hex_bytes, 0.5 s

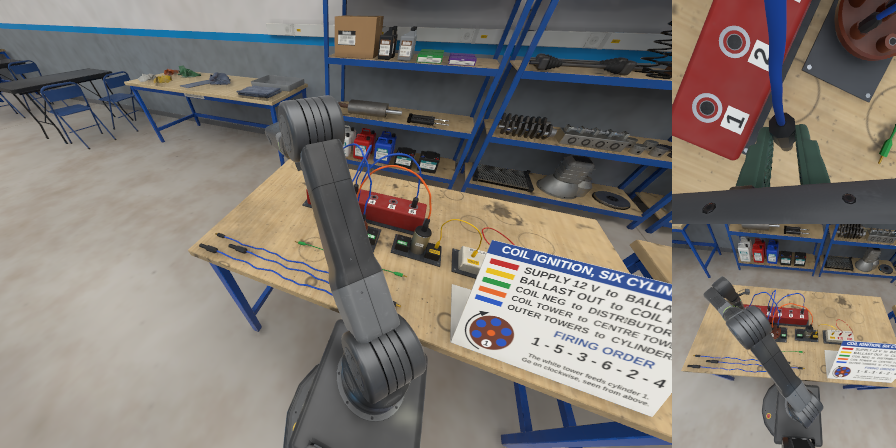R -81 503 743, 22 97 -2, 14 -5 -99, 19. Base. Head 22 44. Camera 658, 0 70 72, 100 0 0

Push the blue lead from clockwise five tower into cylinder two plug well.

B626408497F9C0496CFEE800800800800800
